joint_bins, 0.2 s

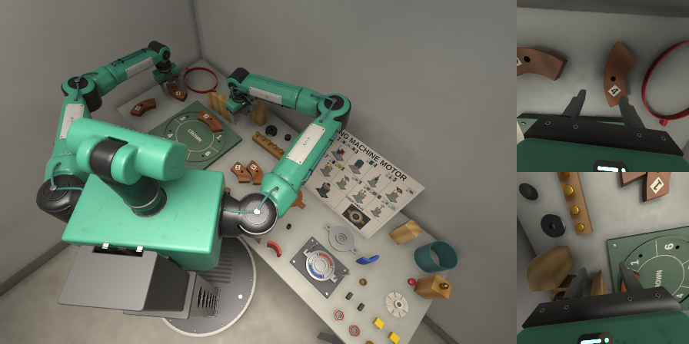R joints 99 34 -105 99 -84 79 13, 597 -141 127, 1 1 -100, -77 63 0, 61. L joints 89 21 -102 50 98 -80 71, 783 219 68, -1 -1 -100, 68 -74 0, 64. Torso joints 573. Base. Camera -146 -245 1015, 47 0 -88, 8 -100 4

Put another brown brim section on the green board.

122 150 123 140 119 122 121 140 120 109 131 86 128 128 122 148 128 128 128 128
